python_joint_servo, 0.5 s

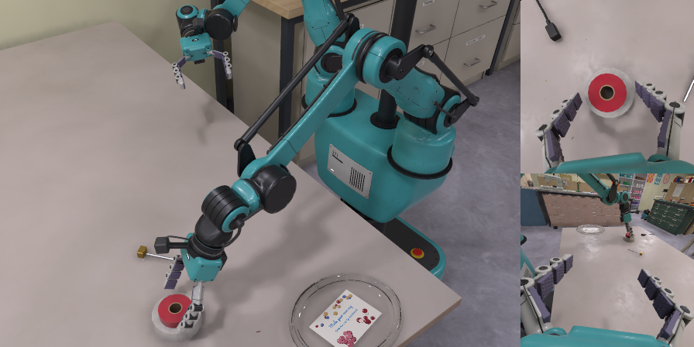R joints 48 22 142 71 115 88, 411 -273 959, 35 89 -29, 91 -39 -11, 116. L joints 4 51 120 10 65 157, 795 197 794, 43 -13 -90, -28 -96 0, 100. Torso joints 18. Camera 1048 814 1669, -46 -62 -64, -80 60 0
right.servo_j([0.839, 0.383, 2.483, 1.247, 2.013, 1.538])
right.gripper.move(0.116)
left.servo_j([0.078, 0.883, 2.098, 0.177, 1.141, 2.742])
left.gripper.move(0.100)
torso.move(0.018)

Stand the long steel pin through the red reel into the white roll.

left.servo_j([0.059, 0.789, 1.949, 0.171, 1.183, 2.687])
